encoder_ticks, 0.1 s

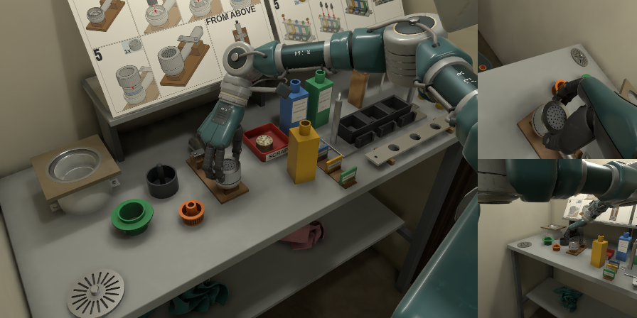R joints 89 45 -105 68 -46 71 91, 576 -191 72, -2 1 -100, -17 99 1, 54, tips 14 12 124, 24 80 126, 6 81 125, -10 43 56, -22 42 51. Torso joints 708. Camera 84 276 680, 53 -54 -66, -73 -68 -3
3057,2557,859,2820,1527,2858,3089,54,14,12,124,24,80,126,6,81,125,-10,43,56,-22,42,51,708

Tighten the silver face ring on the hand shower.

3057,2554,861,2812,1528,2870,3078,56,14,11,124,24,82,126,6,83,125,-10,42,56,-21,41,52,708
